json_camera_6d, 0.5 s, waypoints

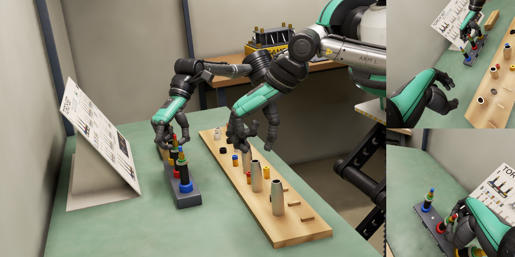R -46 54 1191, 21 96 16, -80 26 -53, 8, tips 17 31 106, 18 62 108, 6 44 64, -10 42 57, -22 41 52. L 125 33 913, 13 94 32, 94 -1 -33, 29, tips 15 -25 124, 24 -68 125, 6 -68 125, -10 -40 66, -21 -39 59. Base. Camera 519, -12 -94 -32
{"right": {"position": [-0.046, 0.054, 1.191], "rotation": [0.558, 0.021, -0.829, -0.803, 0.263, -0.534], "gripper": 0.008, "thumb": [0.017, 0.031, 0.106], "index": [0.018, 0.062, 0.108], "middle": [0.006, 0.044, 0.064], "ring": [-0.010, 0.042, 0.057], "little": [-0.022, 0.041, 0.052]}, "left": {"position": [0.125, 0.033, 0.913], "rotation": [0.308, -0.348, 0.886, 0.943, -0.013, -0.333], "gripper": 0.029, "thumb": [0.015, -0.025, 0.124], "index": [0.024, -0.068, 0.125], "middle": [0.006, -0.068, 0.125], "ring": [-0.010, -0.040, 0.066], "little": [-0.021, -0.039, 0.059]}, "base": [0.000, 0.000, 0.000]}

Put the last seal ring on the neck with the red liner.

{"right": {"position": [-0.045, 0.054, 1.191], "rotation": [0.557, 0.021, -0.830, -0.804, 0.264, -0.533], "gripper": 0.018, "thumb": [0.016, 0.022, 0.107], "index": [0.017, 0.069, 0.108], "middle": [0.006, 0.043, 0.071], "ring": [-0.010, 0.042, 0.061], "little": [-0.022, 0.040, 0.056]}, "left": {"position": [0.125, 0.033, 0.912], "rotation": [0.316, -0.348, 0.882, 0.940, -0.012, -0.342], "gripper": 0.029, "thumb": [0.015, -0.024, 0.124], "index": [0.024, -0.069, 0.125], "middle": [0.006, -0.069, 0.125], "ring": [-0.010, -0.041, 0.066], "little": [-0.021, -0.039, 0.059]}, "base": [0.000, 0.000, 0.000]}
